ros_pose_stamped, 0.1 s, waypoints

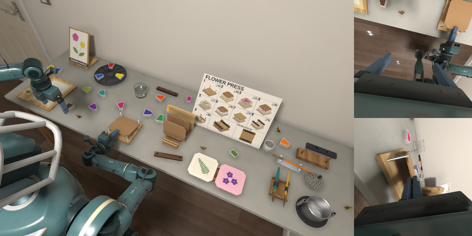R 491 88 63, 97 1 -25, 25 0 97, 3. L 372 284 290, 0 0 -100, 0 -100 0, 110. Base. Camera 9 -457 1046, 57 24 -78, 44 -90 4
right_pose: {position: {x: 0.4914, y: 0.0876, z: 0.0634}, orientation: {x: 0.557, y: 0.562, z: 0.437, w: 0.429}}
right_gripper: {position: 0.0028}
left_pose: {position: {x: 0.3720, y: 0.2839, z: 0.2899}, orientation: {x: -1.000, y: 0.000, z: -0.001, w: 0.000}}
left_gripper: {position: 0.1100}
base: {forward: 0.0000, left: 0.0000, turn_left: 0.000}

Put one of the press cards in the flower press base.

right_pose: {position: {x: 0.4914, y: 0.0878, z: 0.0541}, orientation: {x: 0.559, y: 0.560, z: 0.435, w: 0.430}}
right_gripper: {position: 0.0409}
left_pose: {position: {x: 0.3719, y: 0.2840, z: 0.2894}, orientation: {x: -1.000, y: -0.001, z: 0.000, w: 0.000}}
base: {forward: 0.0004, left: -0.0009, turn_left: 0.000}
